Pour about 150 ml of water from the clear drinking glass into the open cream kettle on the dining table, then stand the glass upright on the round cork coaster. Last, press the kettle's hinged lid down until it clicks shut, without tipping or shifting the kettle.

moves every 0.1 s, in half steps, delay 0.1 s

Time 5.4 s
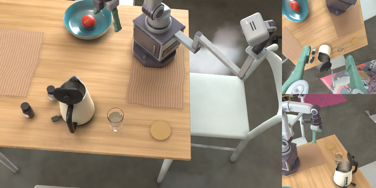C561 R479725445500600500571500429100

hold
R500508494
R501518487496500499500
R502534474492500500500
R503550465487500502500
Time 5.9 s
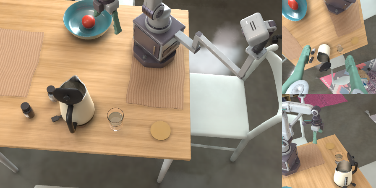C561 R479728443500600498571498429100

R504564455484502502500
R504574449482502502500
R507578446480502503500
R508578447480502503500
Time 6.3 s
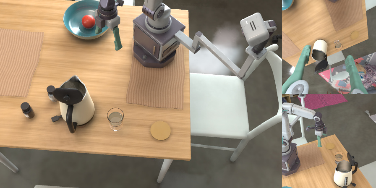C561 R480742433498599486570491429100

R510576449480502503500
R511576450480502503500
R511574453482504505500
R513572454483504506500
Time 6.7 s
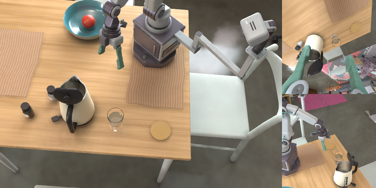C561 R483759422495596473569483430100

R514570456482504508500
R516568457483506509500
R516564460486506512500
R517562461488508513500
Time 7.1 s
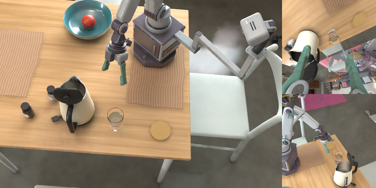C561 R486774413488592462567479429100

R516556468491508513500
R516544474492506512500
R515534475495506511500
R515536475496508513500
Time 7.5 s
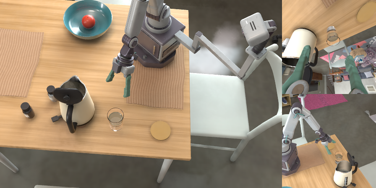C561 R489786407478588458565481427100

R520546472496512519500
R526554472498514523500
R530556474497516527500
R529552478497514527500
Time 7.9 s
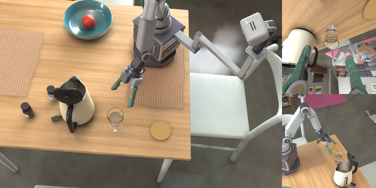C561 R494796401461583459561489421100

R526544484498514526500
R522536488498512523500
R517524491498508517500
R511514494499504510500
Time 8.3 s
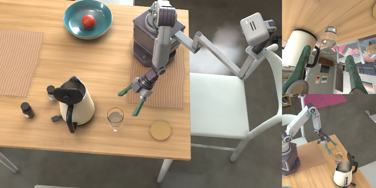C561 R499805398443573462554499416100

R506506497499502504500
R503502500
hold
hold
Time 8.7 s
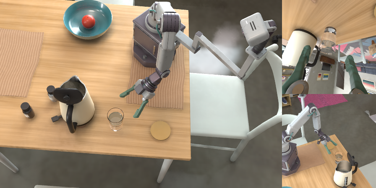C561 R501806398440571463553500415100

R491510497
R483520492
R473532485
R465542481500502500500
R458554477
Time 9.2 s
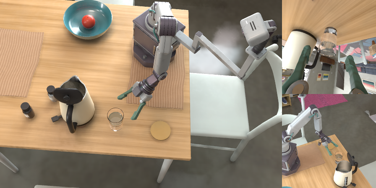C561 R497810396440571463553500415100

R454562476
R460560479
R468550481
R477538484
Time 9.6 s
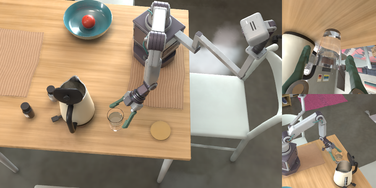C561 R488823391440571463552500414100

R483526489
R493512496
hold
R500500500
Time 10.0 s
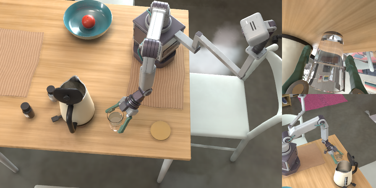C561 R484829389440571463552500415100

R500500500500500500460
hold
hold
hold
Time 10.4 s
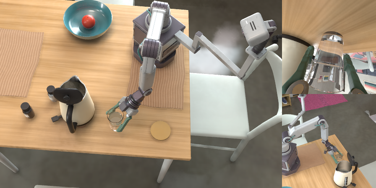C561 R484829389440571463552500415076

hold
hold
hold
hold
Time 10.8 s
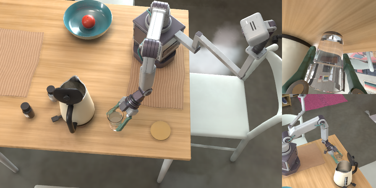C561 R484829389440571463552500415074

R500486500
R500470500
R499448499
R496430502500498500500
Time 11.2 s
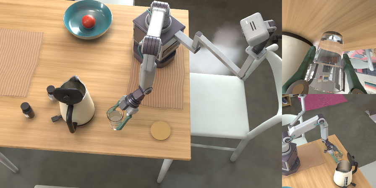C561 R484825389440571463552500415074

R486416512500492503500
R477410519500486503500
R468410528499484501500
R464414535499482501500
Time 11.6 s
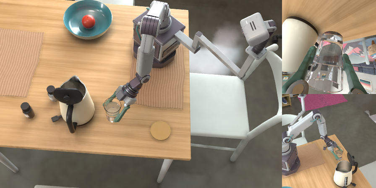C561 R481807392442571459558500419074

R463418539500480503500
R465424544501482499500
R470444546504488490500
R477464545508494480500
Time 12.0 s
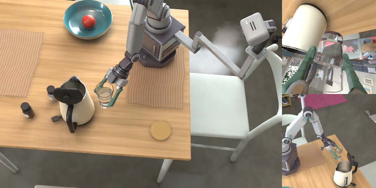C561 R473790401450571452569499427074

R483480539511498474500
R484488534512502473500
R481492532513506474500
R480494530513506474500
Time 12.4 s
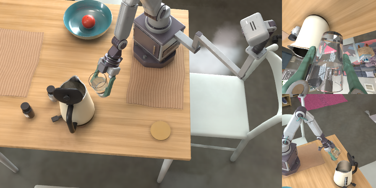C561 R470786409465583458568492427074

R478496526513506477500
R477496525514506483500
R478498521511506488500
R485498513507504493500
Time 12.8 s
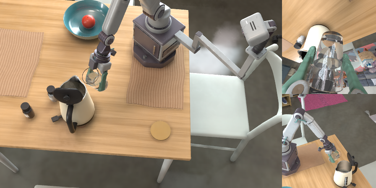C561 R465786414477592467564489424074

hold
R499498501
hold
hold
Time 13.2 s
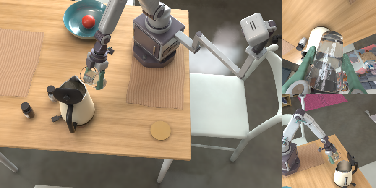C561 R463786416478593470562489423074

R500498500501500499500
hold
hold
hold
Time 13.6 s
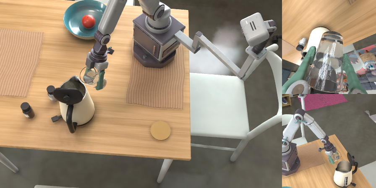C561 R463786416479593470562489423074

R499498499503500494500
R499494499507500484500
R497490497512500476500
R494490497515500470500
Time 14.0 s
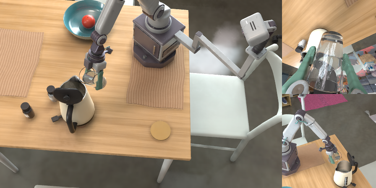C561 R463785415486595473561487422074

R491490497516500466500
R493490496516500463500
R499496499517500464500
R506502503516500466500
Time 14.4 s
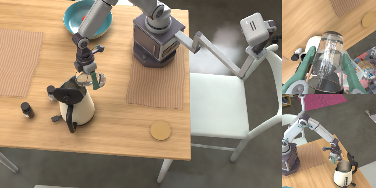C561 R462784415512598485557481420074

R507502504516500466500
R506498503516500466500
R503496503513500474500
R501496501509500481500
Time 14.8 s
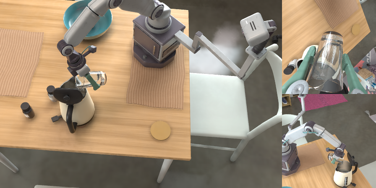C561 R463784415536593497552477418074

R500496500507500484500
R500496500505500486500
R500496500507500487500
R500496500508500486500
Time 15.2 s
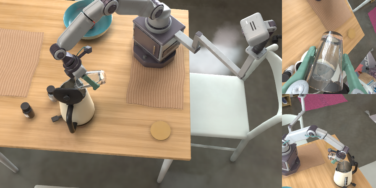C561 R463784415546589501549476416074

R500496500507500484500
R500496500505500486500
R499496499507500487500
R497496500508500486500
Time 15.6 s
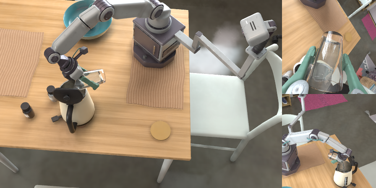C561 R463783415556583506547475415074

R497496500507500484500
R500496500505500489500
R500500500499500504500
R503504500491500519500
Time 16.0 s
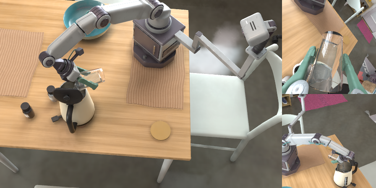C561 R463782415563577509544475414074

R501506501487500529500
R501506501484500534500
R500504500483500536500
R499502499483500536500
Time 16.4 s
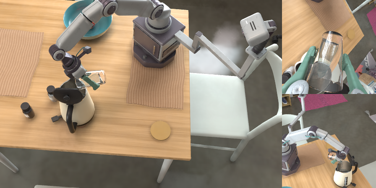C561 R463784415544590500550476417074

R496500499484500534500
R494498497484500534500
R494496497484500534500
R497496497484500534500
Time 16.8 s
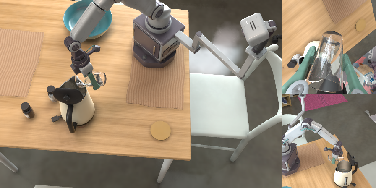C561 R462784415519598489556480419074

R500500500484500534500
R504506501484500534500
R506508503485500533500
R506508503487500529500
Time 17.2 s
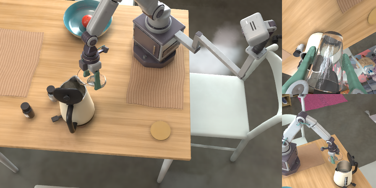C561 R463785415494597477560485422074

R504504501488500522500
R501502501492500514500
R500500500497500509500
hold
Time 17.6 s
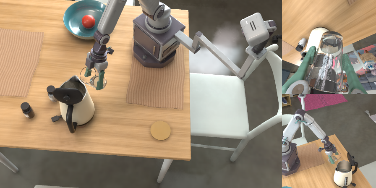C561 R463786416480593470562489423074

hold
hold
hold
R505500494497498503500
